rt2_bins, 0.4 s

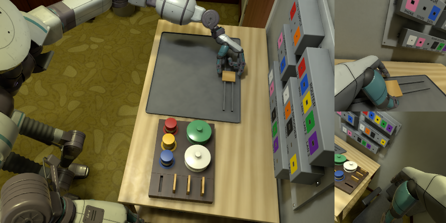R 576 -395 321, 0 0 -100, 100 0 0, 119, tips 21 -14 152, 30 130 154, 6 130 155. L 901 380 38, -1 -71 -70, -100 2 0, 45, tips 21 -13 154, 21 -103 155, 9 -54 93. Base. Camera 727 -524 1060, -7 54 -84, 99 12 -1

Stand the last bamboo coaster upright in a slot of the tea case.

0 128 128 128 128 128 128 0 128 128 128 128 128 128 128 128 128 128 128 120 130 128 128 167 128 128 128 128 128 128 128 128 128 128 128 128
